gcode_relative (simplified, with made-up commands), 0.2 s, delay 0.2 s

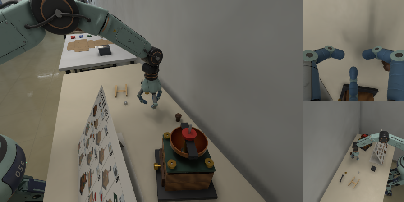R 607 132 839, 0 0 -100, 81 -58 0, 40, tips 0 -28 132, 24 14 132, -24 14 133. Base. Camera 375 -456 1303, 30 76 -57, 93 -37 -1

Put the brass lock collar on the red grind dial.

M100 (base) 9.9 25.7 0.0
